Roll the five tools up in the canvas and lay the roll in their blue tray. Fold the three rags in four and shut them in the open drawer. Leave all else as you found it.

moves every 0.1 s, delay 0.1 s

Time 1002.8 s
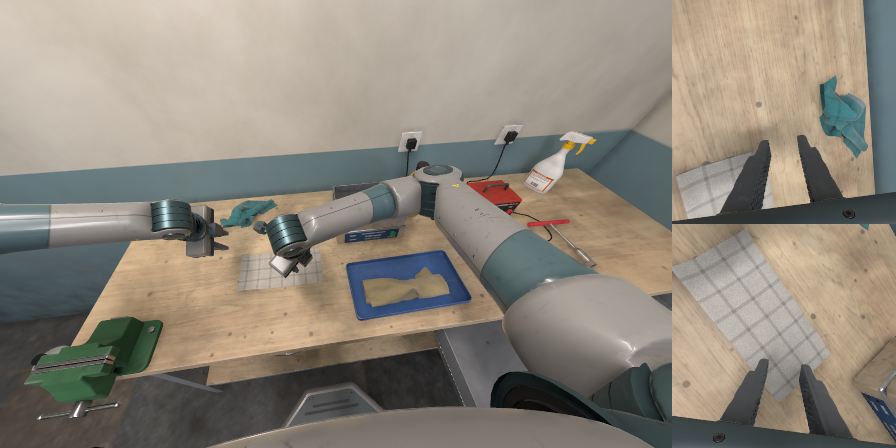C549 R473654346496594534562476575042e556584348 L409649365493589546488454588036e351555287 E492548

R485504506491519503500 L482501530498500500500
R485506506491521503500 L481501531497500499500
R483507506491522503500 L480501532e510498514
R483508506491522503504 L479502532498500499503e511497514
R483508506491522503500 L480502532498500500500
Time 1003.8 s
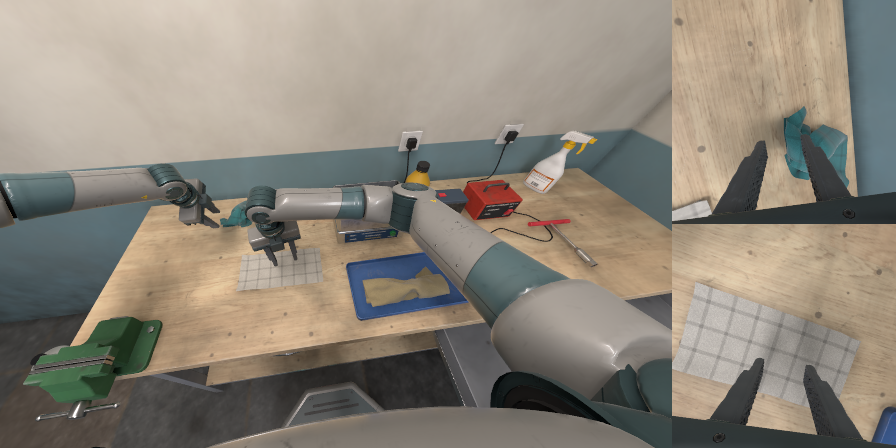C549 R459659352501600508596497529053e543593343 L393651390495592539487461591045e358553296 E492548

R491505503495513501500 L488502518499500500500
R493504503496511501500 L491500515
R496502501
hold
hold
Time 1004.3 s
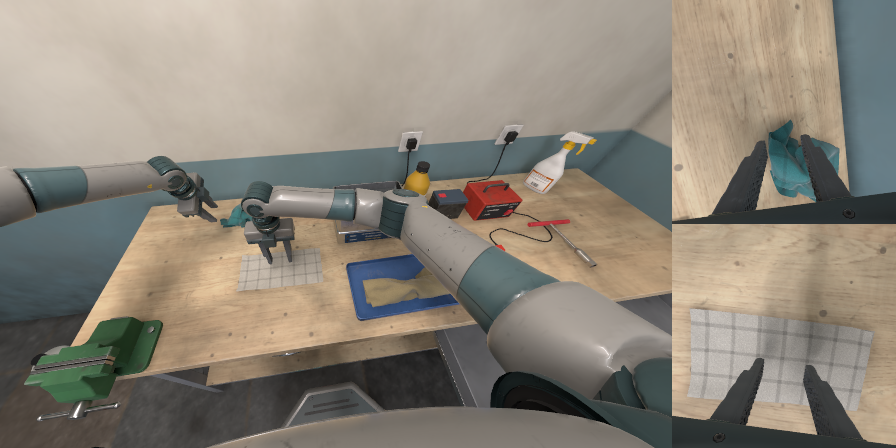C549 R455662354501600500599499511053e539595341 L388652398495593537487463592045e361555300 E492548

L501499499
R501499499
hold
R500502499
R500508498
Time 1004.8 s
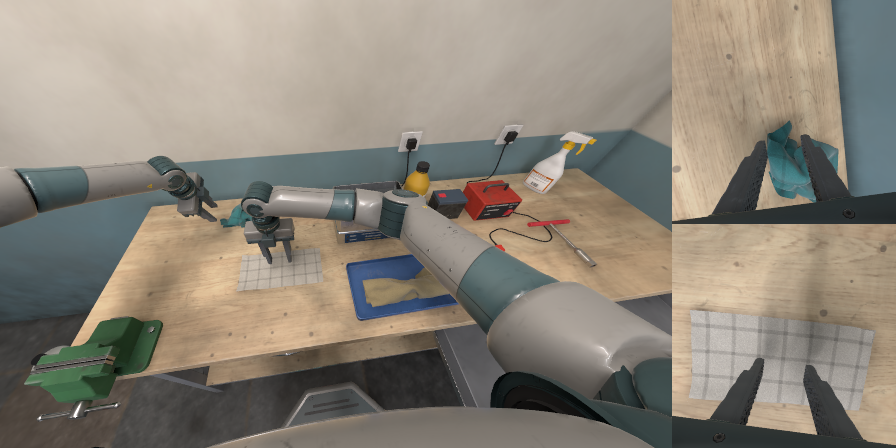C549 R454662354500600500599500510053e539595342 L387652399495593537487462592045e361555300 E492548

R499514497
R498520496
R497521496
R497519496 L501498499
R498513497
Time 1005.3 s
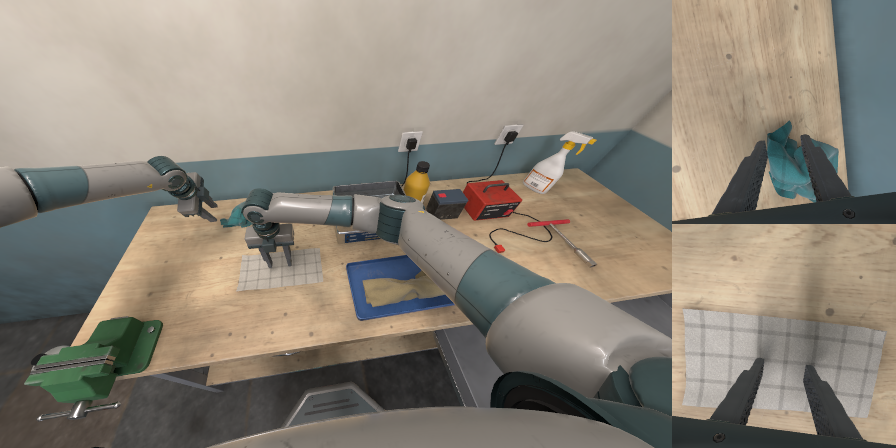C549 R453668353501600500599500510053e537599340 L387652398495593537487462592045e361555300 E492548

R500507498
hold
hold
hold
R501500499
R501501499
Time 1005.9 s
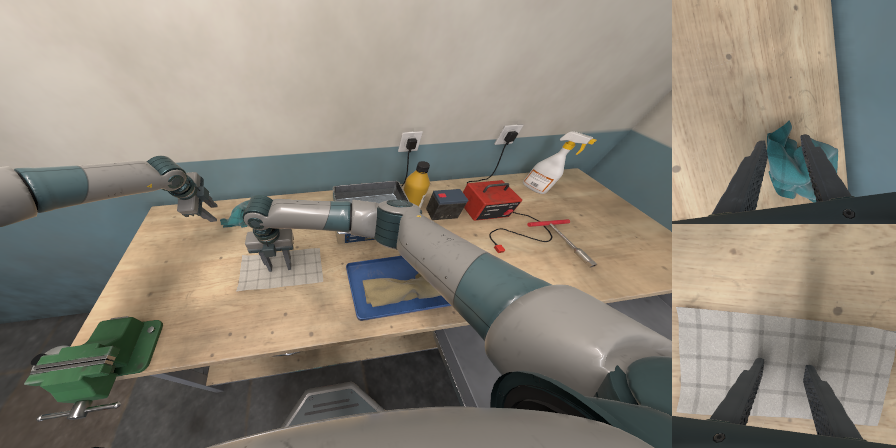C549 R453672352500600500599500510053e537601339 L387652399495593537487462592045e361555300 E492548

R501503499
R501503499
R501503499500500501495
R502504499500500500492
R502503499
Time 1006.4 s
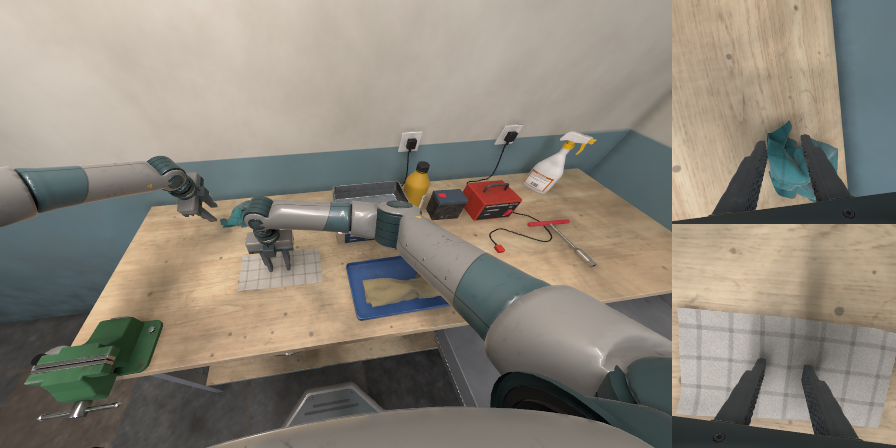C549 R452673353500600500599500510045e537601339 L387652399495593538487462592045e361555300 E492548

hold
R502502499500500500496
hold
R502503499
hold
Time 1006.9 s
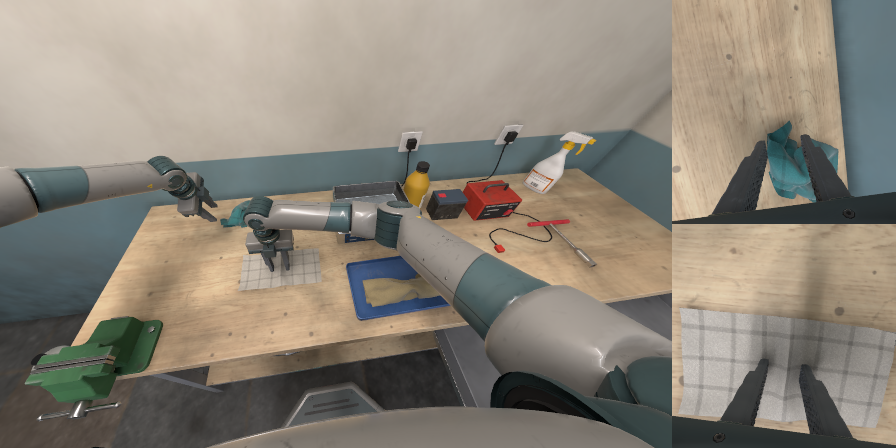C549 R453673353500600500599500510041e537601339 L387652399495593537487462592045e362555301 E492548

R502502499500500500494
hold
hold
hold
R502503499500500500496
hold
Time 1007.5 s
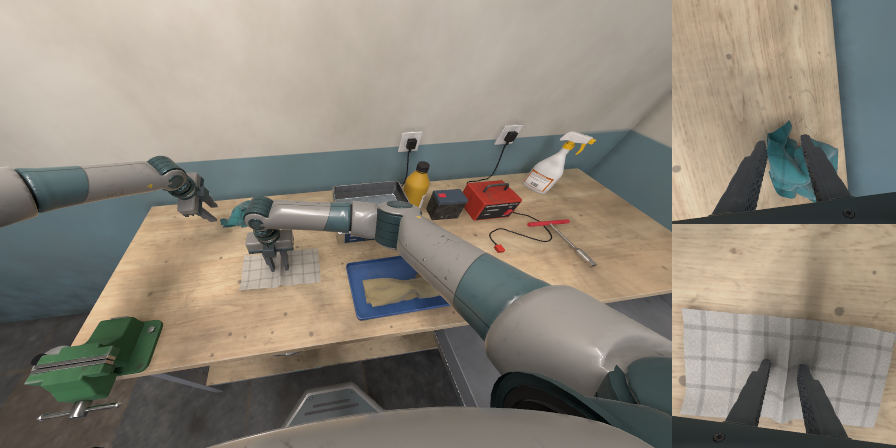C549 R453673353500600500599500510032e537601339 L387652399495593537487462592045e361555301 E492548

R502502499
hold
R502502499500500500493
hold
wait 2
R502503499500501500495
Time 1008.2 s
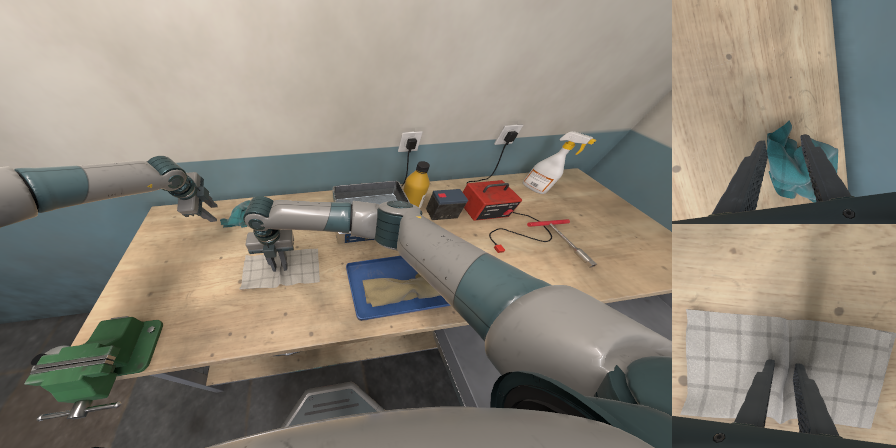C549 R453673353500600500599500511026e537601339 L387652399495593537487462592045e361555301 E492548

hold
hold
R501502499
R501502499499500500495
hold
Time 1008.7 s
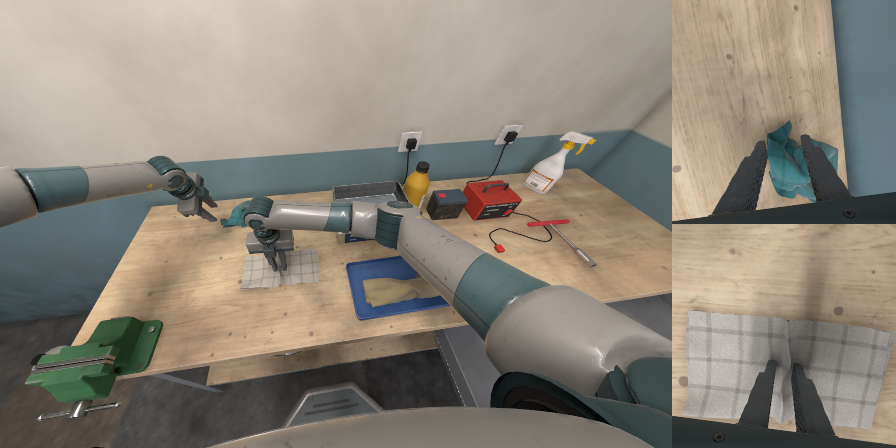C549 R453673353500600500600500510021e537601339 L387652399495593538487462592045e361555301 E492548

hold
R502503499
R502502499500500500495
hold
hold
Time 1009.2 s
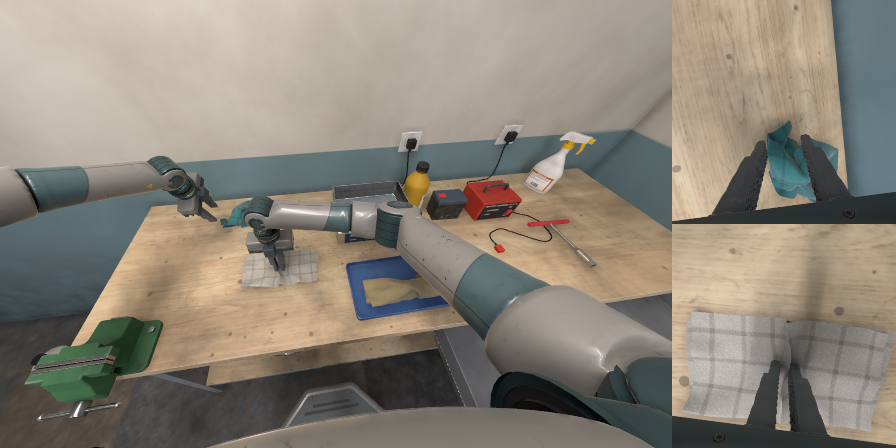C549 R453673353500600500599500510012e537601339 L387652399495593537487462592045e361555301 E492548

hold
R502503499500500500494
R502502499500500500494
hold
R501502499500500500495
hold
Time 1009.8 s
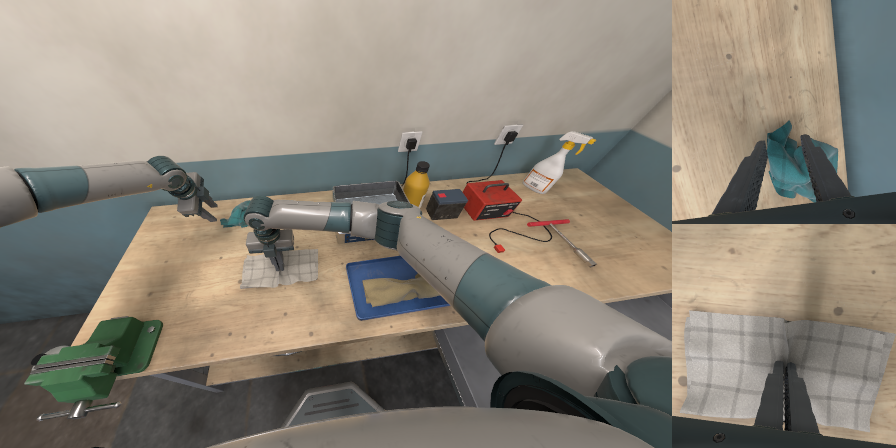C549 R453673353500600500599500510002e537601339 L387652399495593538487462592045e361555301 E492548

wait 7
R501500499500500500510
R501500498500500500512
hold
R502498498500500500512
R502496497
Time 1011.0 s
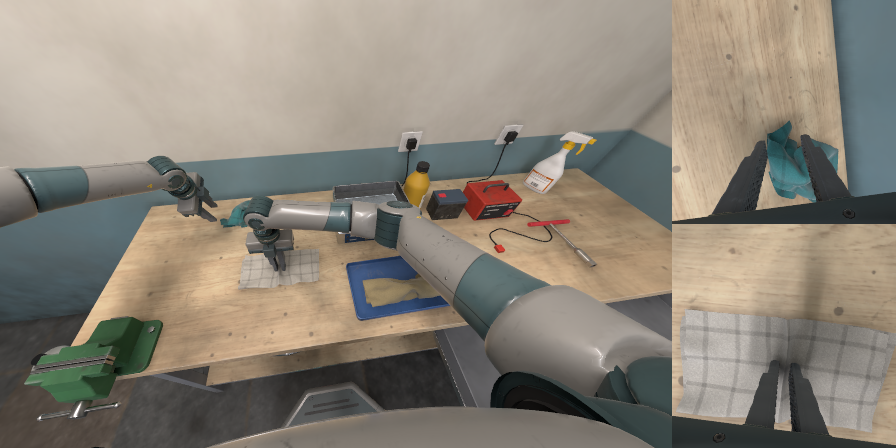C549 R453673352500600500599500510014e537601339 L387652399495593537487462592045e362555300 E492548

R502494497500500500511
R501493496
R501493496500500500512
R501495495
R502497494500500500512
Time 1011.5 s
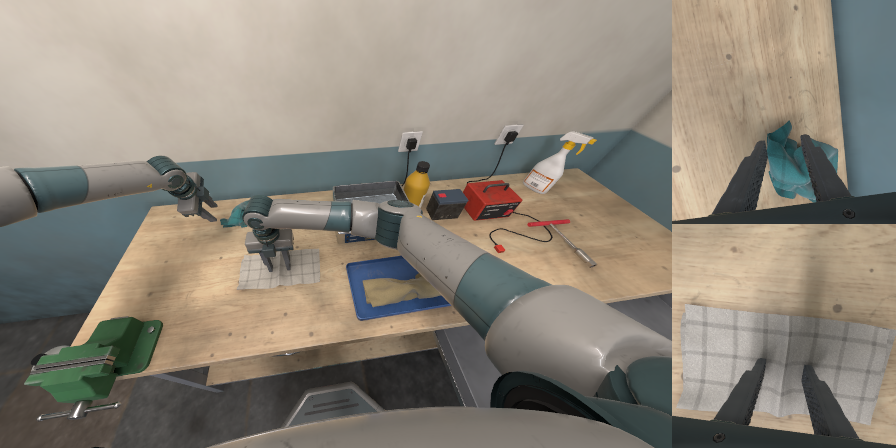C549 R453671351500600500599500510049e537601339 L387652399495593537487462592045e361555300 E492548

R502499493
R502499493500500500511
R501499494
R501499495
R501501497
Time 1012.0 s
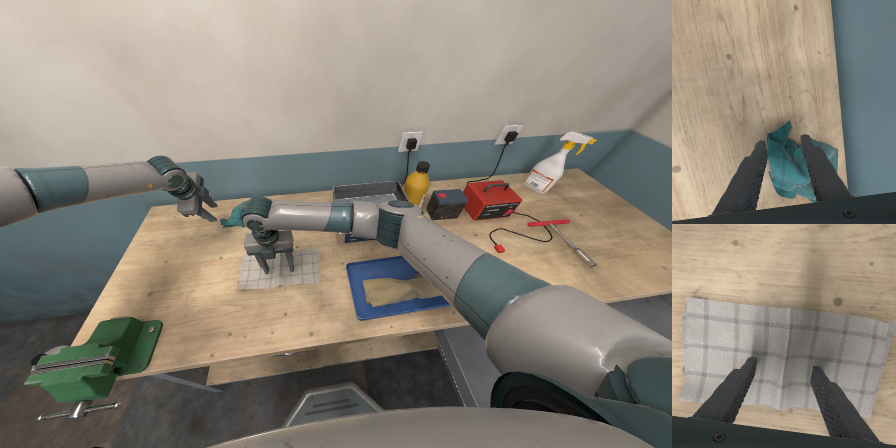C549 R453670349500600500599500510072e538601339 L387652399495593537487462592045e361555300 E492548

R501503498
R501504499
R501504499
R501503499
hold
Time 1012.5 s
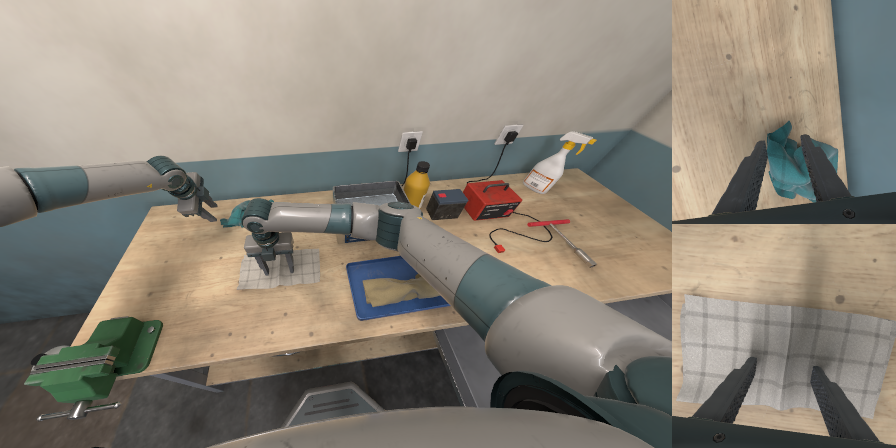C549 R453672349500600500599500510072e538602338 L387652399495593537487462592045e361555300 E492548

hold
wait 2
R502501499
R502503499
R502504499
R501505499
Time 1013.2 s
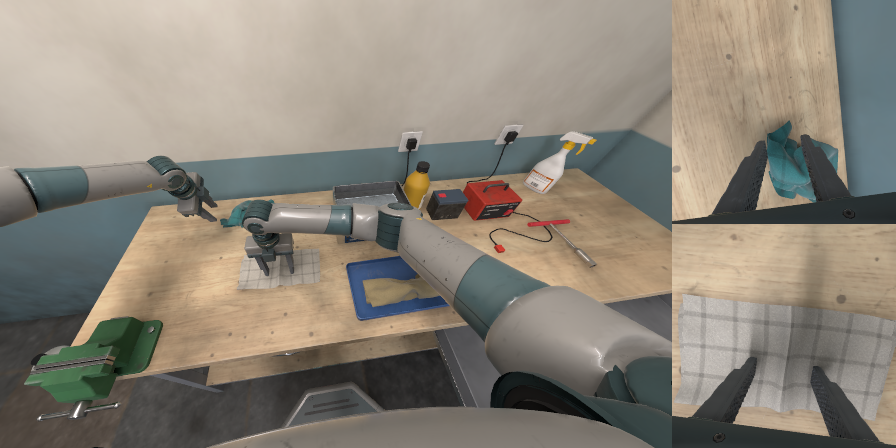C549 R453673349500600500599500510072e538602338 L387652399495593537487462592045e362555300 E492548

hold
R501504499500500500493
hold
R502504499
hold
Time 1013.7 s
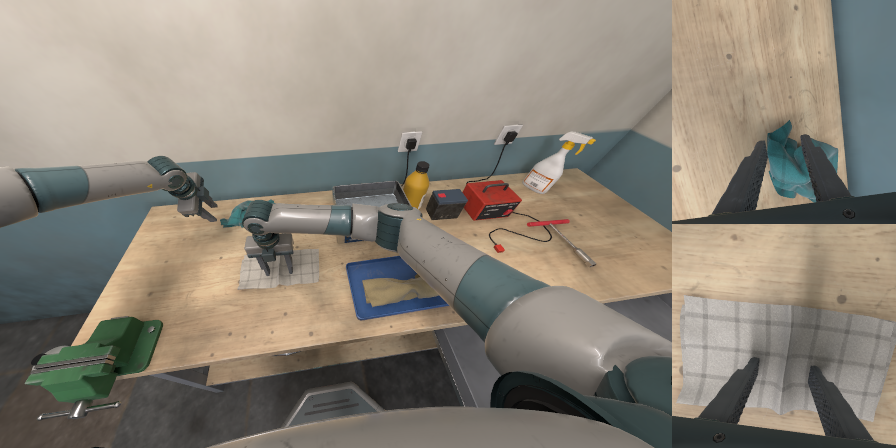C549 R453673349500600500599500510065e537603338 L387652399495593538487462592045e361555301 E492548

R502504499500500500496
R502503499
R502503499500500500494
hold
R502504499500500500495
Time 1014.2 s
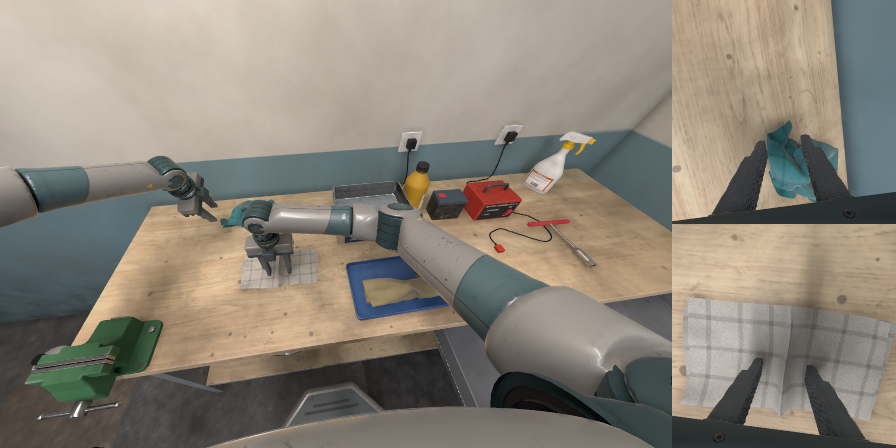C549 R453673349500600500599500510056e537603338 L387652399495593538487462592045e361555301 E492548

hold
R502503499500500500494
hold
R502504499500500500496
hold
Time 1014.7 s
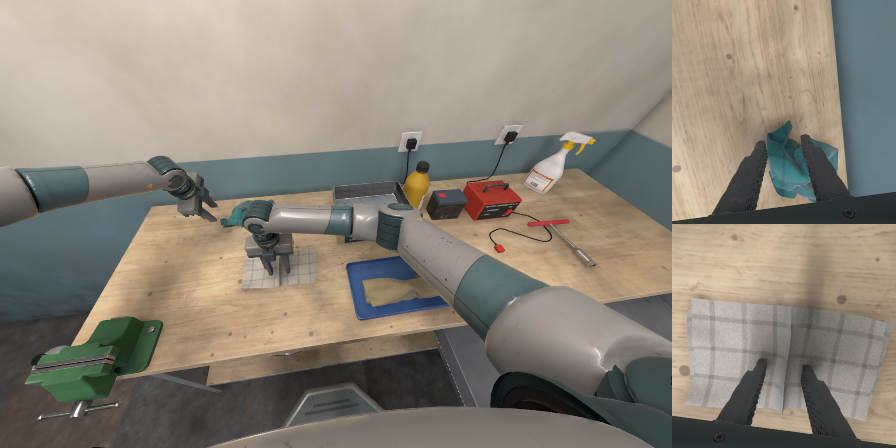C549 R453673349500600500599500510046e537603338 L387652399495593538487462592045e361555301 E492548

R502504499500500500493
R502503499
R502503499500501500496
R502504499
R502504499500500500494
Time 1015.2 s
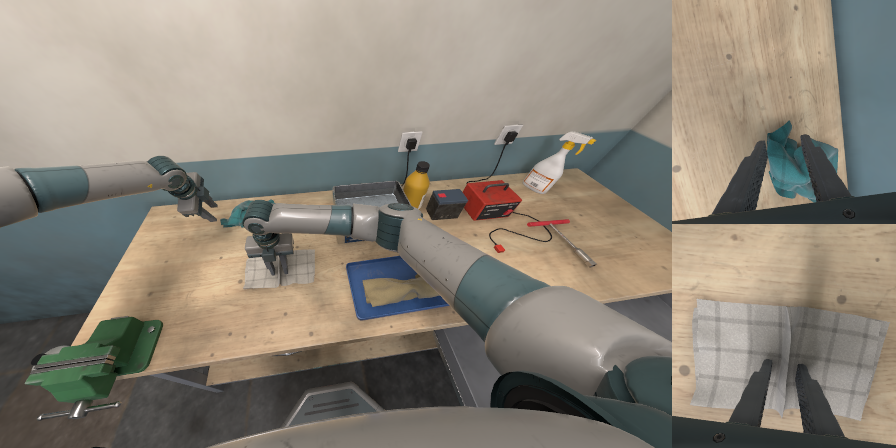C549 R453673349500600500599500510032e538603338 L387652399495593538487462592045e361555301 E492548

R502504499500500500500
R501503498500500500494
hold
R501504499500500500495
hold
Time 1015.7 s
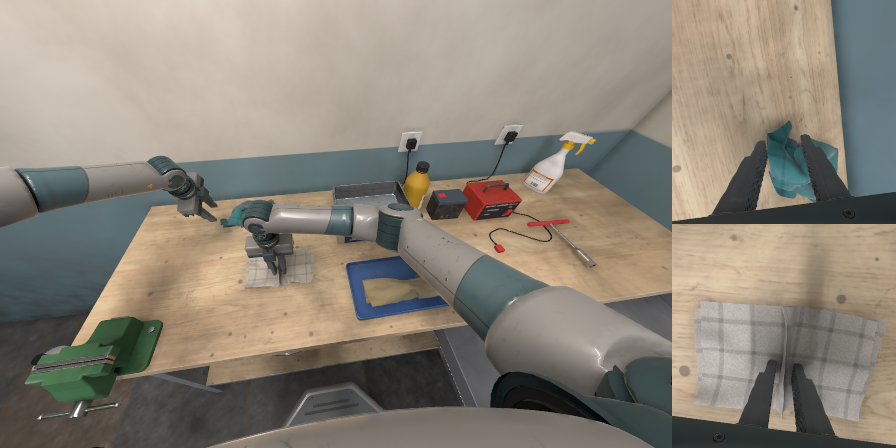C549 R453673349500600500599500510021e537603338 L387652399495593538487462592045e361555301 E492548

R502504499500500500494
hold
R502503499500500500494
R502503499500500500494
R502504499
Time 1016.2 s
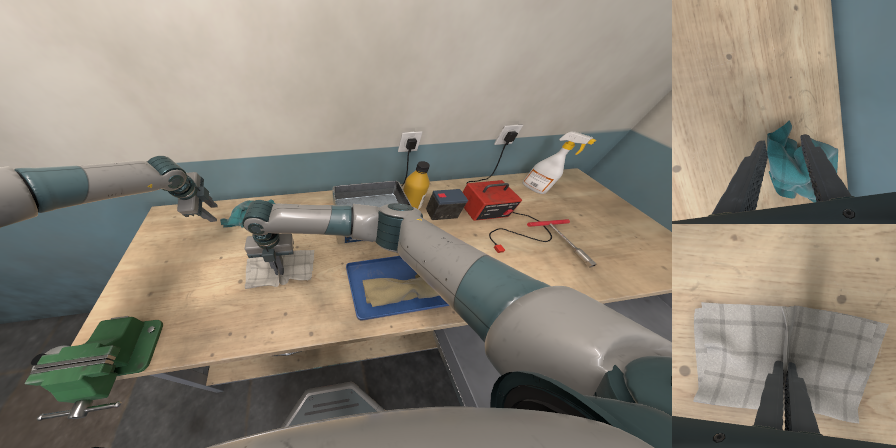C549 R453673349500600500599500510004e538603338 L387652399495593538487462592045e361555301 E492548

hold
hold
hold
hold
hold
hold
hold
R502503499
hold
R502504499
hold
hold
hold
hold
hold
hold
hold
hold
hold
R502503499
hold
R502504499
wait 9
R502503499
hold
R502504499
hold
hold
hold
hold
hold
hold
hold
hold
R502503499
hold
R502504499
hold
hold
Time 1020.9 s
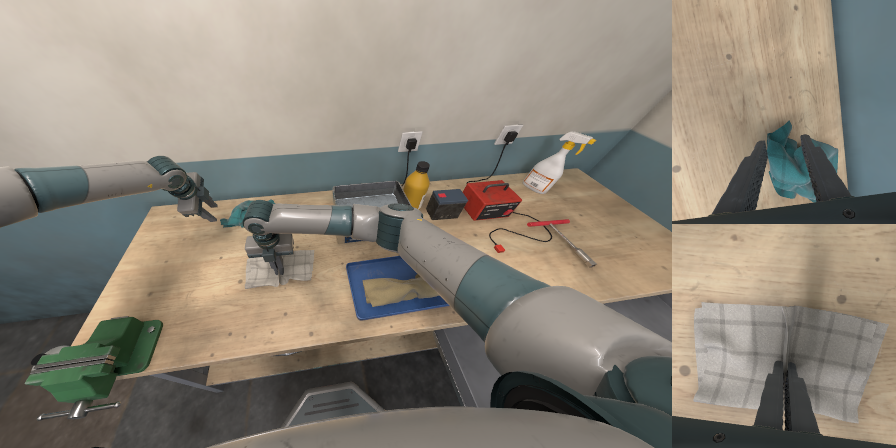C549 R453673349500600500599500510004e538603338 L387652399495593538487462592045e361555301 E492548

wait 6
R502495499
R502490499
R502481499
R501475498
R501471497
R502470497
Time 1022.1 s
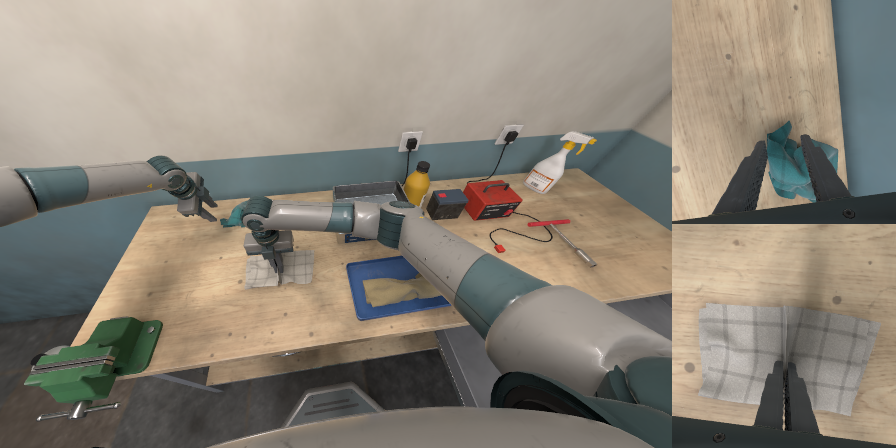C549 R453668349500600500599500510004e538601339 L387652398495593537487462592045e362555300 E492548

R502470498
R503471498
R504471497
R505470496
R506469496e502483507
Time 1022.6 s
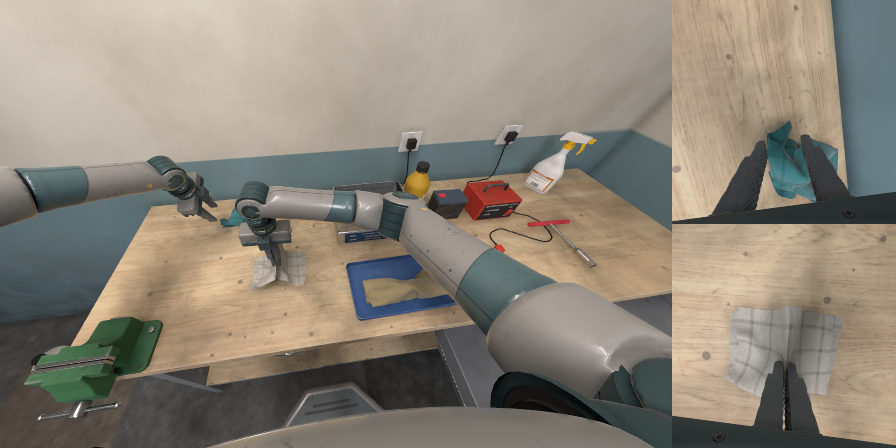C549 R454656348500600500599500510004e539596341 L387652399495593537487462592045e362555300 E492548

R507469495e502483507
R508470495e503477509
R508472494e504473510
R508473495e505472510
R507476495
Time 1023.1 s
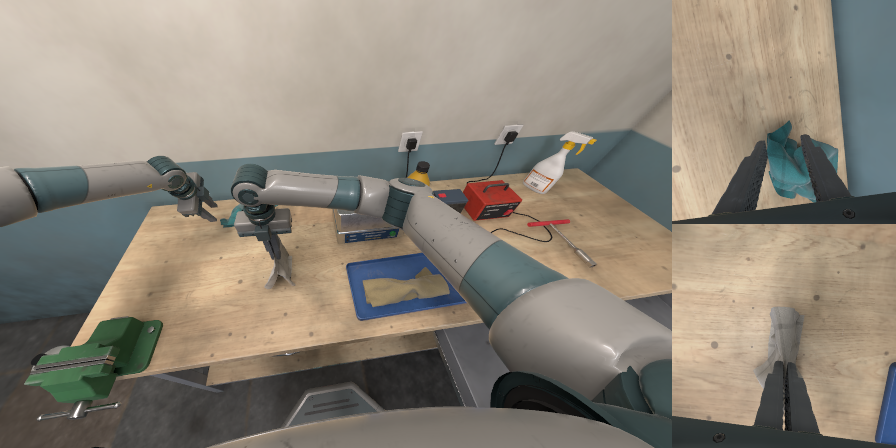C549 R456644347500600500599500510004e541588345 L387652399495593537487462592045e361555300 E492548

R506479496
R505483496e502486504
Re501488503
hold
hold
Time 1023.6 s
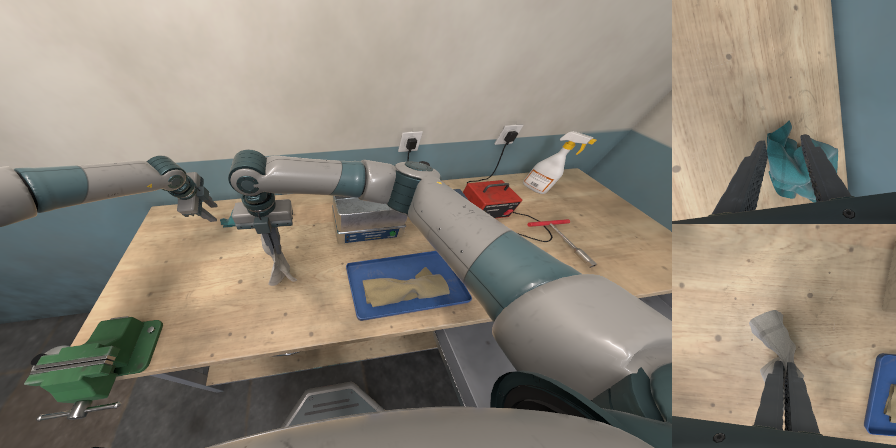C549 R458636345500600500599500510004e542580347 L387652399495593537487462592045e361555300 E492548

R501499499
hold
hold
hold
hold
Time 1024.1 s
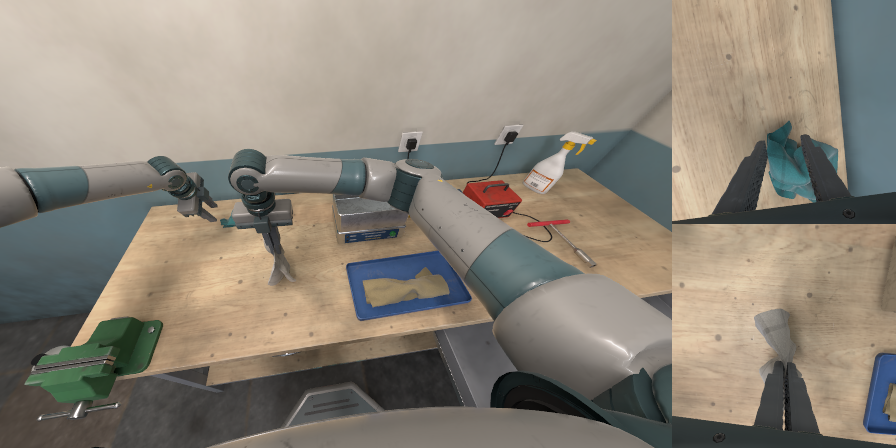C549 R458636345500600500599500510004e542580347 L387652398495593537487462592045e361555300 E492548

hold
hold
hold
hold
hold
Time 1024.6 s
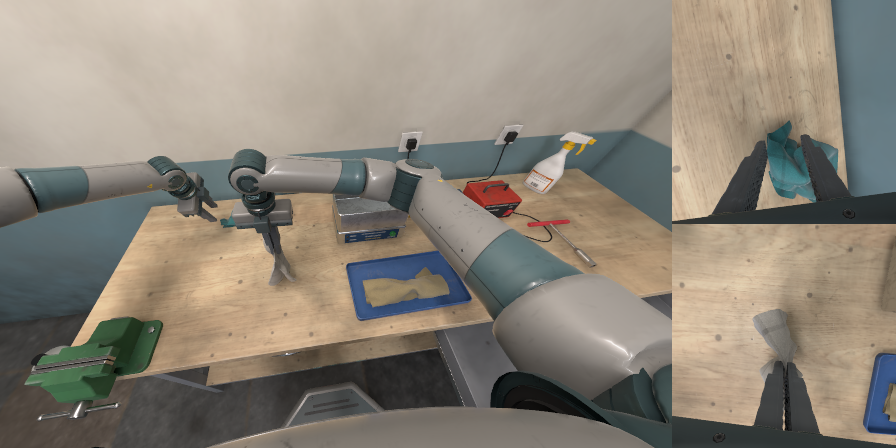C549 R458636345500600500599500510004e542580347 L387652398495593537487462592045e361555300 E492548

hold
hold
hold
hold
hold
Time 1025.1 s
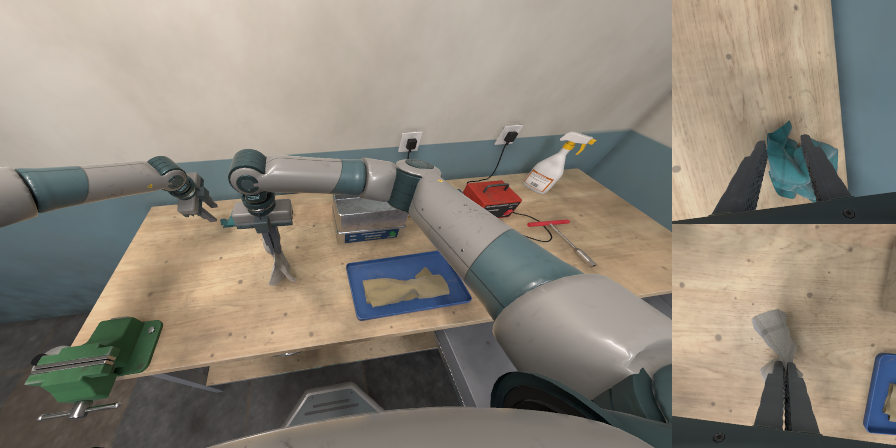C549 R458636345500600500599500510004e542580347 L387652399495593537487462592045e361555300 E492548

hold
hold
hold
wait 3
R513497499 L504497500500501501500
R525496500 L507496502500503502500
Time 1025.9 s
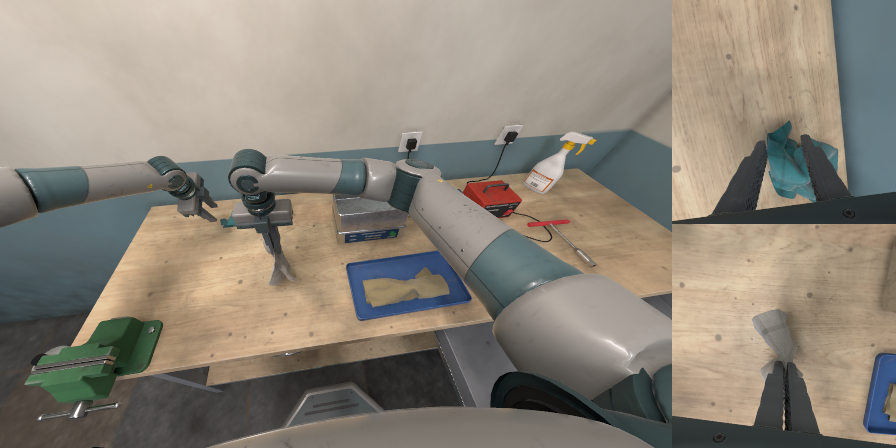C549 R458636345500600500599500510004e542580347 L387652398495593537487462592045e361555300 E492548

R538494500 L511494504500505503500
R546493501e541498504 L514493506501507503500
R551492501500499500500e548484506 L515492506501508503500
R555492501e553480505 L515492507501508503500
R557491500e555482502 L516493507501509504500
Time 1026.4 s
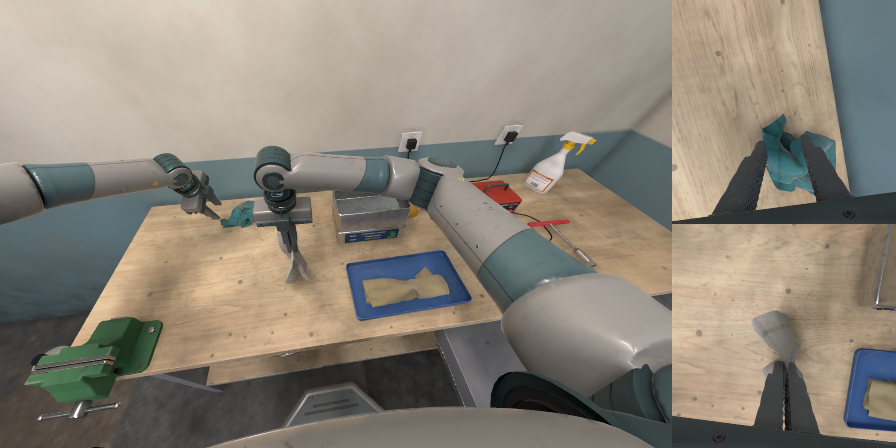C549 R472634346499600501599500510004e556579349 L391651400495592538495462592045e363554302 E492548

R558492499499499499500 L516493508501509504500
R557492500 L517494508501509505500
R556493500 L517495508500509505500
R553494500 L518497508499510506500
R551495499 L519499509498511508500
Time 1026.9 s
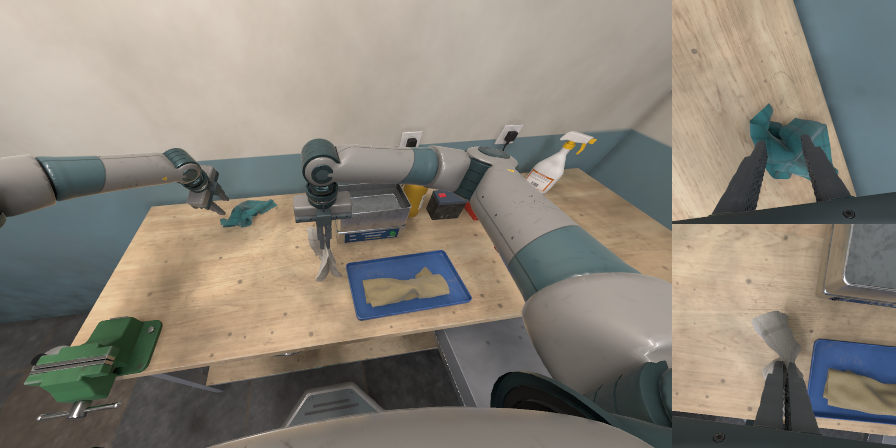C549 R495631346500600500599500512004e579573348 L397648404494592540509461592045e367553306 E492548

R548496499 L520500509496511510500
R547496498500499500500 L521502510494512513500
R546496498 L522503510493512515500
R546496498 L522504511492513517500
R545496498499499499500 L523504511491513517500
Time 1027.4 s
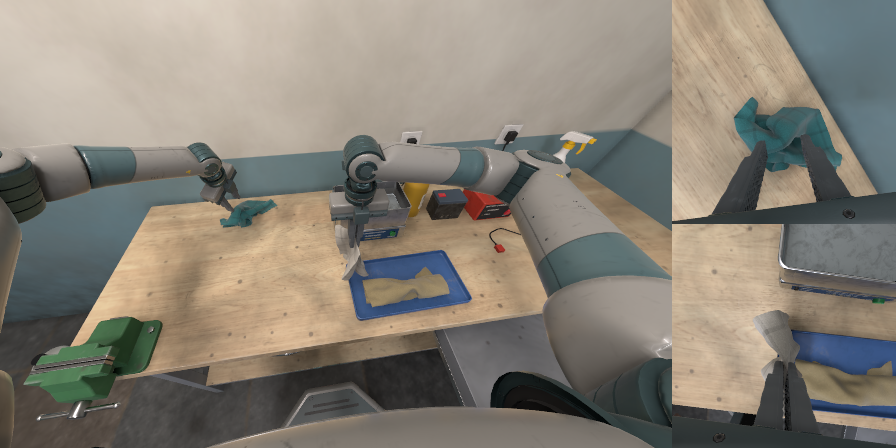C549 R513629346500600500599500512004e599572342 L404649408488592536527468591045e377552315 E492548

R545496498 L523504511490513518500
R545497498 L523505511491513517500
R545497497e541493476 L523505511492512516500
R545498497500500500500e540492474 L522504511494511513500
R546498496 L521504510495511510500
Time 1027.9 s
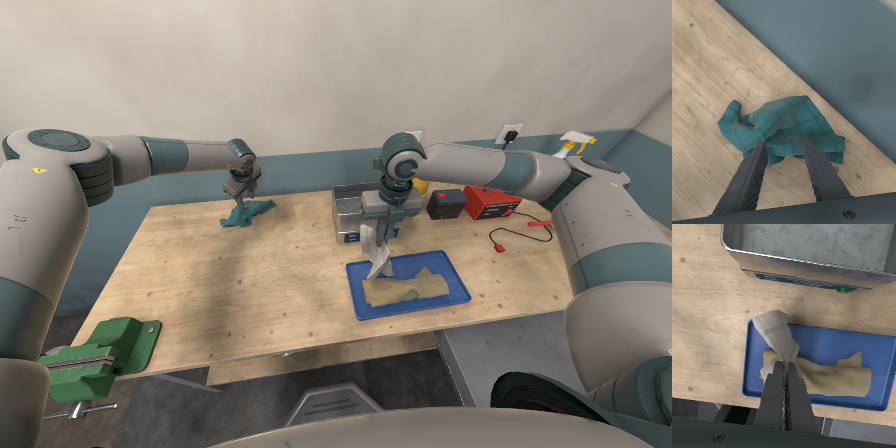C549 R533628345500600500599500513004e616570333 L414651414470592527551491585045e397554326 E492548

R548498496 L520505510497510507500
R550498495500500499500 L519505509498510504500
R554498494500500498500 L520505510500509502500
R557499493 L520505510501509501500
R559499492500500497500 L520506510501508501500
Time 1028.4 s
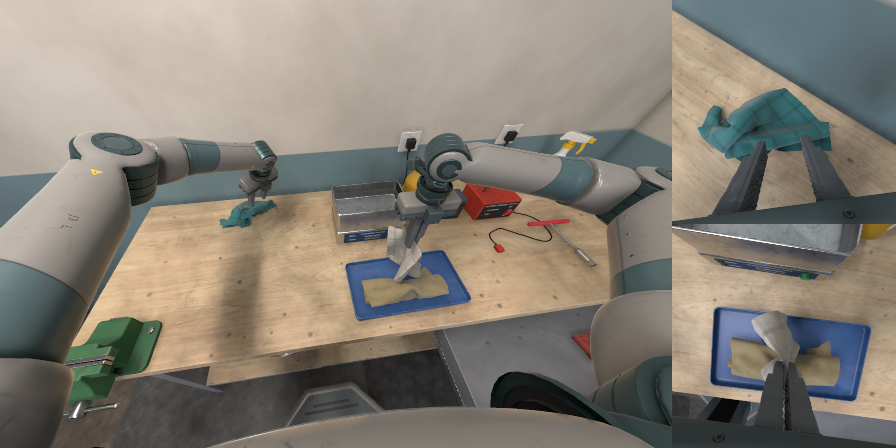C549 R553628344500600500599500514004e634567319 L422654418465590527564501577045e409558331 E492548

R559499492 L519506510502508501500
R555499492501500497500 L518506510502508501500
R551499493501500497500 L516505508502507501500
R542499494 L514504506502506500500
R534498495500500497500 L511503505501504500500
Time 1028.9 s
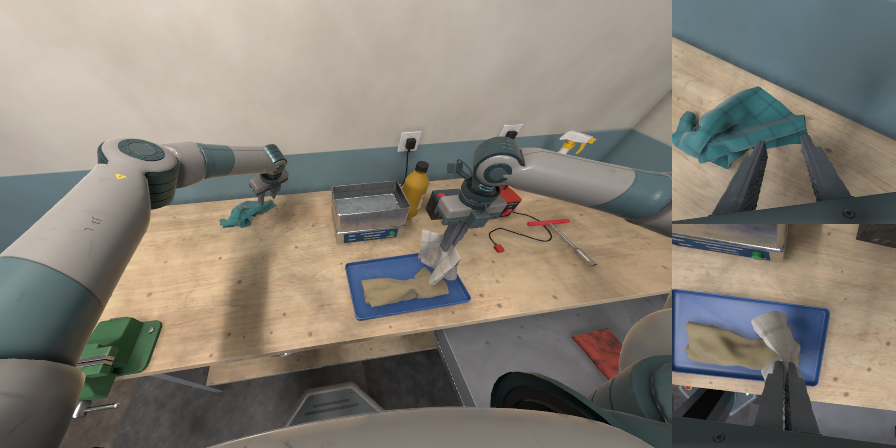C549 R575628342503600500599497514004e649564300 L430657423467589532571501570045e415561332 E492548

R521498496 L505502503501503500500
L502501501
hold
R499499499
hold
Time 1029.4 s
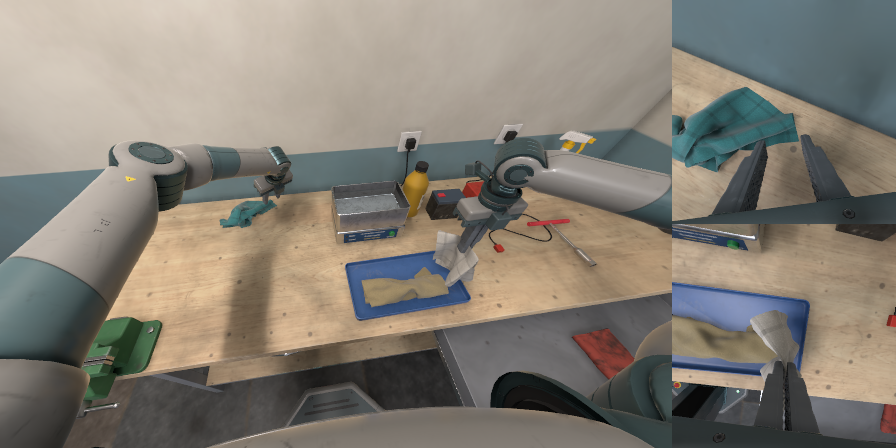C549 R586628341505600500599495514004e653562293 L433658425468588535575501566045e417563333 E492548

hold
hold
hold
R497499498 L498498498
L497498498
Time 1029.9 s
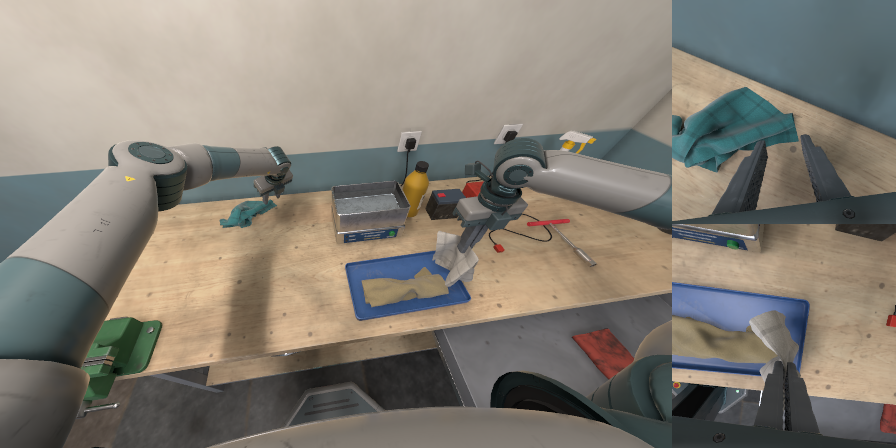C549 R587628341506600500599494514004e653562293 L433658425468588535575500566045e417562333 E492548

hold
hold
R499498498 L499499498
hold
hold
hold
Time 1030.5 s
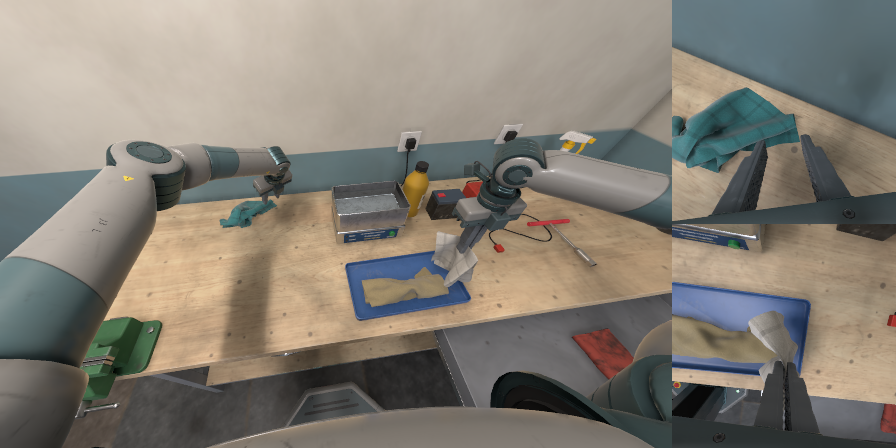C549 R586628340506600500599494514004e653563293 L433658425468588535575500566045e417562333 E492548

hold
R499499499
R501499499
R510500497
R522500495501500499500
R535500494
R542501493501500498500
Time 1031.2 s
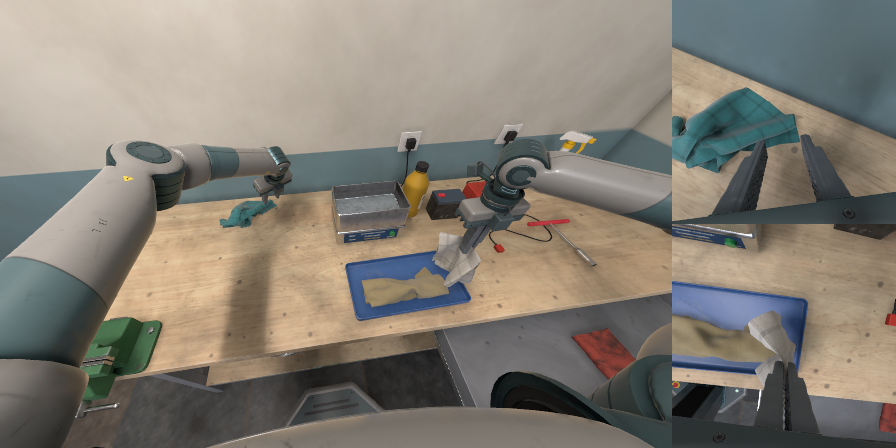C549 R589628340506600500599494513004e655562291 L433658425468588535575500566045e417562332 E492548

R549501493500500497500
R553502492500500496500
R557501492501500496500
R558502491501500496500
R559502489501500496500
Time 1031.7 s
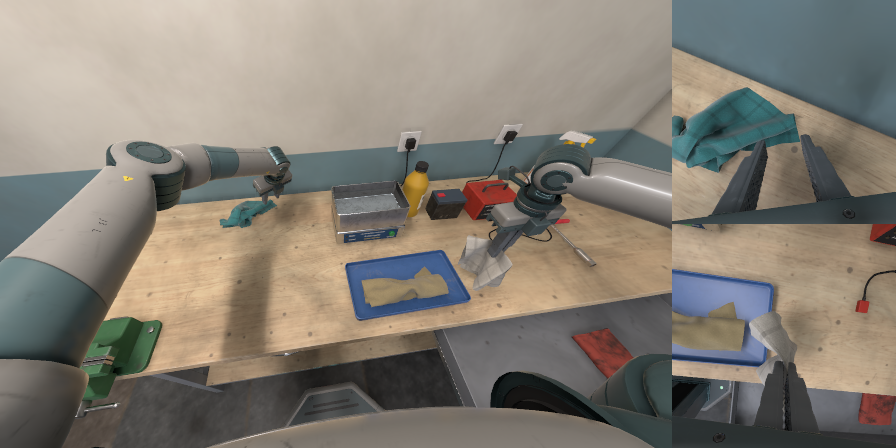C549 R607629338509600501599491514004e661558275 L433658425468588535575500566045e417562333 E492548

R560502488501500496500
R559503487501500496500
R556503486501500496500e506492467
R552503485501500495500
R549504484501500495500
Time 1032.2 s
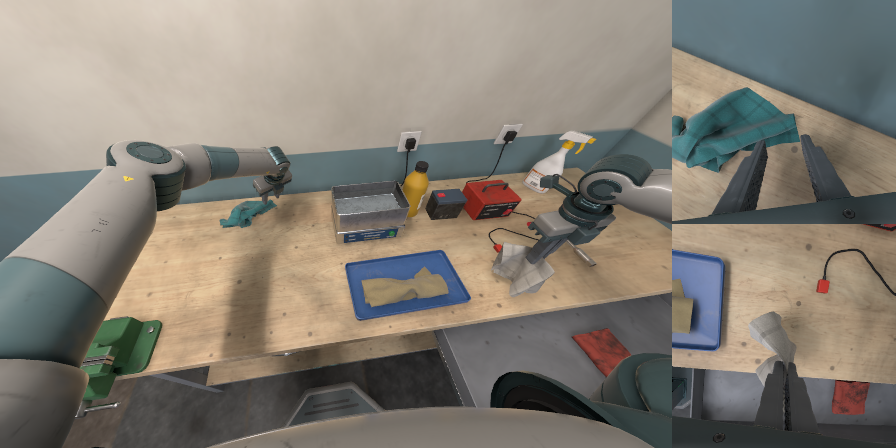C549 R634631333514599502598486514004e664552257 L433658425468588535575500566045e417562333 E492548

R547505480501500494500
R547506476501500494500
R547507472501500494500
R546507469501500494500
R545509467501500493500
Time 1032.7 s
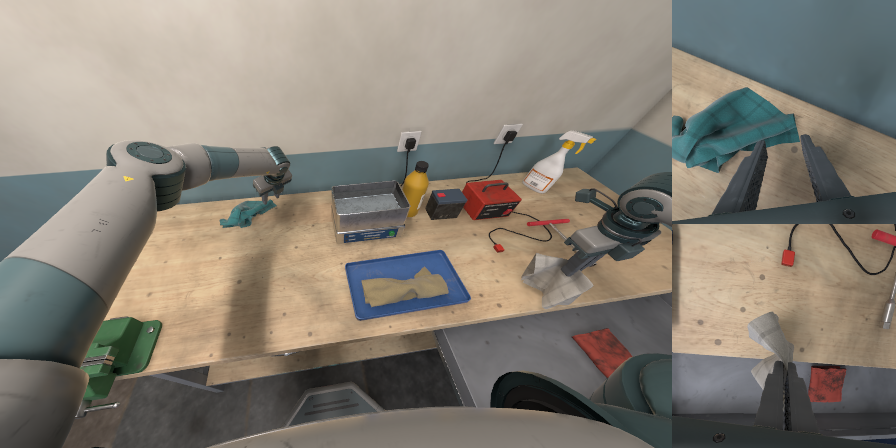C549 R654634325521598503597478513004e665548244 L433658425468588535575500566045e417562333 E492548

R545510466501500493500e497489469
R544511465501500493500e496490471
R542512465501500493500e496492471
R539513465501500492500e496493474
R536514467501500492500
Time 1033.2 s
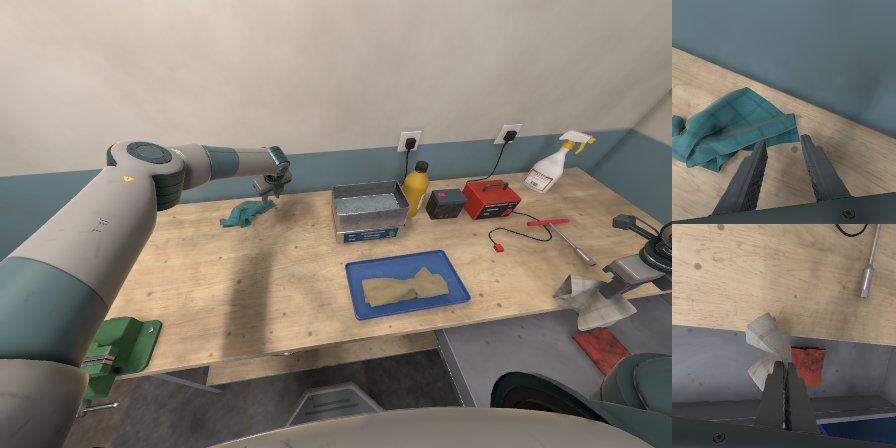C549 R673639312530595504594470513004e664543230 L433658425468588535575500566045e417562333 E492548

R533515470501500492500
R530516473501500493500
R527518476502500493500
R524520478502500492500
R522524479502500491500
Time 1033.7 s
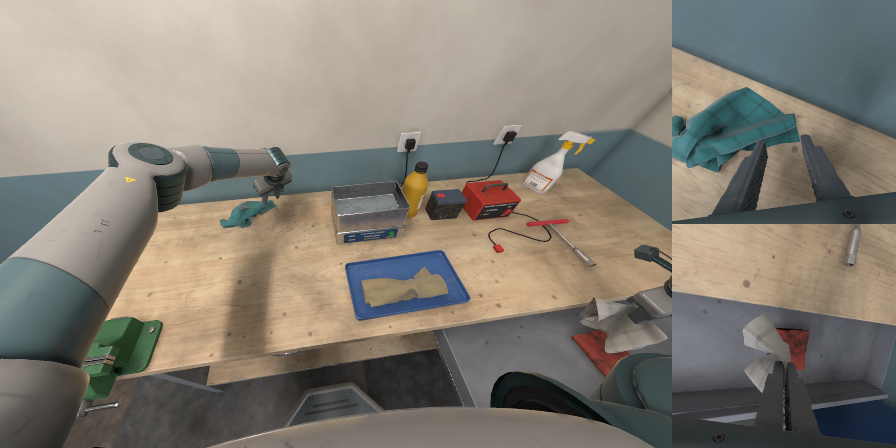C549 R687646300540591505591460513004e662541222 L433658425468588535575500566045e417563333 E492548

R520527480501500491500
R518530482501500492500e503511508
R514531485501500493500e503514509
R509530490
R505529494
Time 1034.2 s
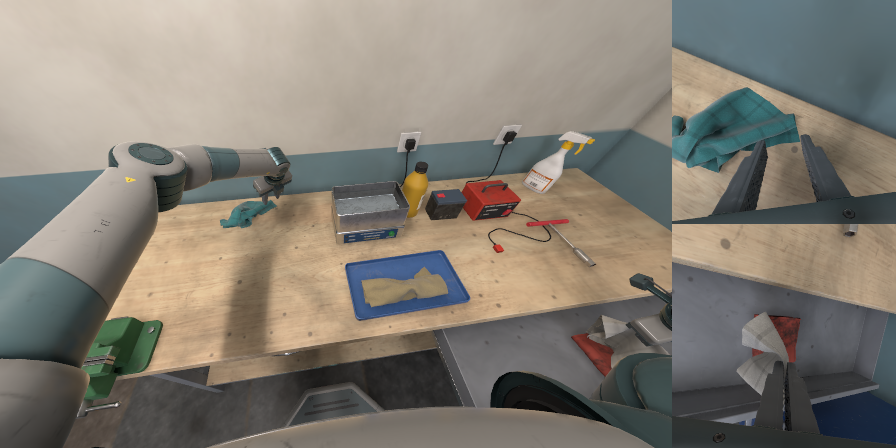C549 R695657293550587507586450512004e662544223 L433658425468588535575500566045e417563333 E492548

R502528496500500499500
R500528498
R499527499
R499526499
R499523499500500499500
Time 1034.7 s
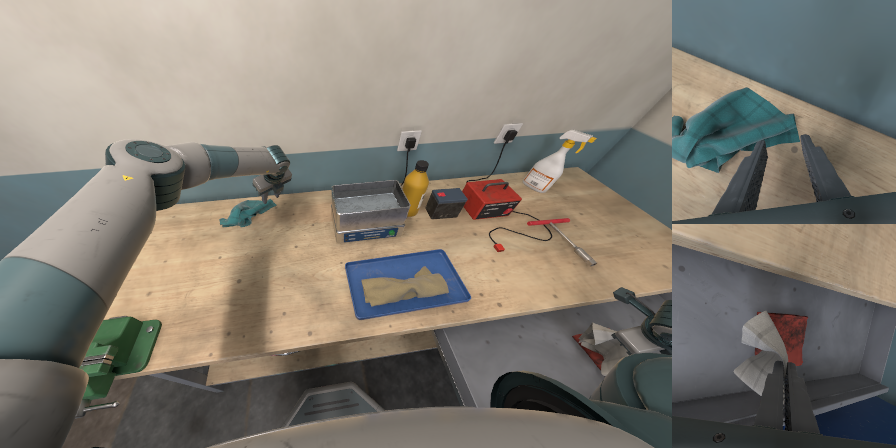C549 R698670291552585507584447512004e664547230 L433657425468588535575500566045e417562333 E492548

R498521498
R497518499501500498500
R497516498501500497500
R495514499501500496500e502508522
R493513498500500496500e500507526
